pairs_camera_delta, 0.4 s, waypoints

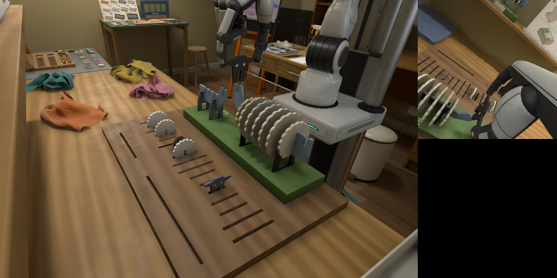R 76 -198 612, -3 85 52, -85 25 -47, 52, tips 22 16 177, 21 116 178, 9 63 89, -14 60 80, -31 60 72. Camera 405, 3 -85 -52

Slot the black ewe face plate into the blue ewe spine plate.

position x=+2 y=+12 z=+9 rotation rx=+0.3 ry=-0.2 rz=-0.6 grip=-15 thumb thumb_x=+1 thumb_y=+20 thumb_z=-2 index index_x=+2 index_y=-20 index_z=-2 middle middle_x=+0 middle_y=+0 middle_z=+1 ring ring_x=+0 ring_y=+0 ring_z=+0 little little_x=+1 little_y=+0 little_z=+0
